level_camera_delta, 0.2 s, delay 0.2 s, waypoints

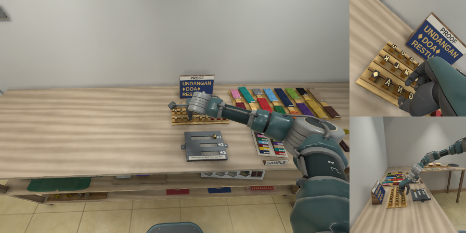R 72 590 478, 0 100 0, -3 0 100, 13, tips 15 28 124, 15 67 125, 6 43 74, -10 40 66, -21 39 60. Base. Camera 650, 0 78 62, 100 0 0

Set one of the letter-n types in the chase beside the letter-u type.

R499522509500500500499t500500500i500500500m500500500r500500499l501500500 B500500500
